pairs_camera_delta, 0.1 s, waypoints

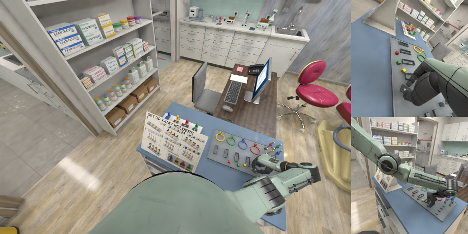R 529 338 814, -4 66 75, -53 -65 55, 5, tips 19 39 148, 21 73 150, 8 52 89, -13 48 80. Base. Camera 871, 0 -64 -77

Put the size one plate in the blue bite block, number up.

position x=+0 y=+3 z=+4 rotation rx=+0.0 ry=+0.1 rz=+0.0 grip=+1 thumb thumb_x=+0 thumb_y=-1 thumb_z=+1 index index_x=+0 index_y=+0 index_z=+0 middle middle_x=+0 middle_y=+0 middle_z=+0 ring ring_x=+0 ring_y=+0 ring_z=+0 | base forward=+0 left=+0 turn_left=+0.1
